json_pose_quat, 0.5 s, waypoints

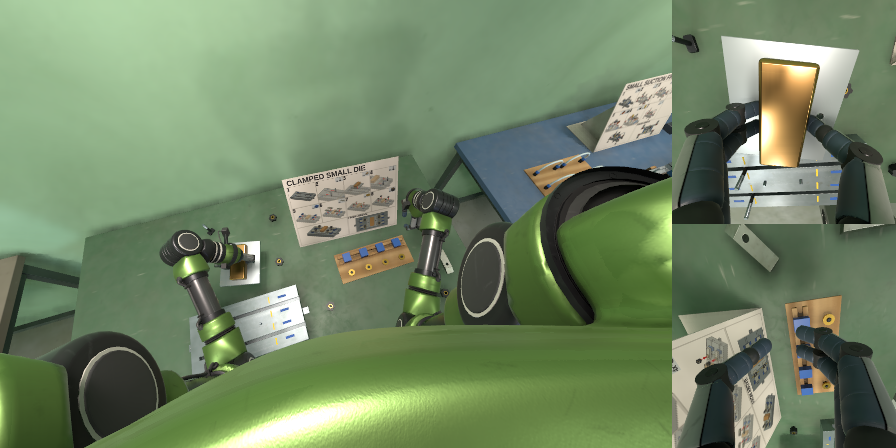R 411 -366 152, 0 0 -100, -100 0 0, 26, tips 0 -22 145, 12 21 147, -12 21 146. L 409 245 142, 13 4 -99, -16 -99 -6, 43, tips 0 30 144, 12 -31 147, -12 -30 147. Base. Camera 95 -14 938, 42 -11 -90, -25 -97 0
{"right": {"position": [0.411, -0.366, 0.152], "rotation": [0.000, -0.706, 0.708, 0.001], "gripper": 0.026, "thumb": [0.000, -0.022, 0.145], "index": [0.012, 0.021, 0.147], "middle": [-0.012, 0.021, 0.146]}, "left": {"position": [0.409, 0.245, 0.142], "rotation": [0.025, -0.994, 0.081, -0.064], "gripper": 0.043, "thumb": [0.000, 0.030, 0.144], "index": [0.012, -0.031, 0.147], "middle": [-0.012, -0.030, 0.147]}, "base": [0.000, 0.000, 0.000]}

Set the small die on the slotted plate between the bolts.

{"right": {"position": [0.410, -0.367, 0.152], "rotation": [0.001, -0.706, 0.708, 0.001], "thumb": [0.000, -0.023, 0.146], "index": [0.012, 0.022, 0.147]}, "left": {"position": [0.357, 0.224, 0.140], "rotation": [0.161, -0.798, 0.547, -0.195], "gripper": 0.029, "thumb": [0.000, -0.001, 0.132], "index": [0.012, -0.004, 0.138], "middle": [-0.012, -0.003, 0.138]}}
